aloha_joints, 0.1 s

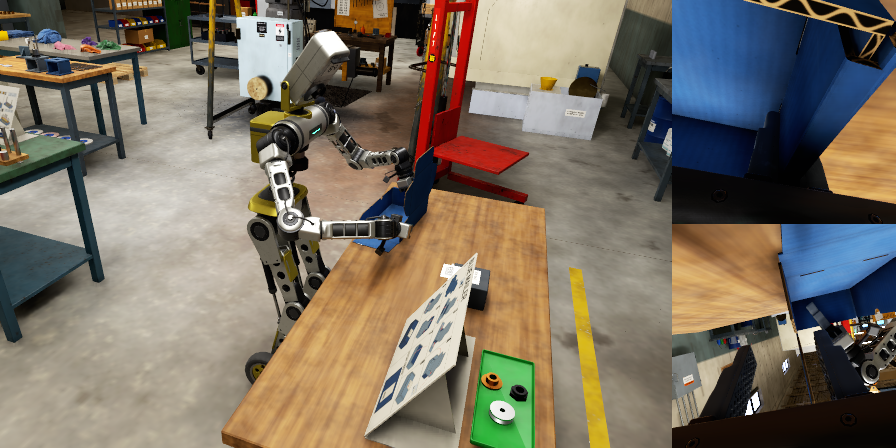R joints 38 42 -41 82 -63 64 -76, 496 -126 87, 10 92 -38, -99 11 0, 50. L joints 24 34 -28 112 31 -90 -153, 480 209 30, 44 -7 -90, 14 99 0, 9. Torso joints 447. Base. Camera 766 -1634 887, -29 84 -47, 94 34 4
[0.413, 0.585, -0.488, 1.953, 0.541, -1.569, -2.663, 0.08, 0.663, 0.740, -0.716, 1.430, -1.094, 1.119, -1.326, 0.46, 0.447, 0.000, 0.000, 0.000]

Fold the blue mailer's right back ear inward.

[0.475, 0.554, -0.499, 1.856, 0.528, -1.558, -2.661, 0.00, 0.874, 0.662, -0.837, 1.266, -1.251, 1.213, -1.239, 0.46, 0.447, 0.000, 0.000, 0.000]
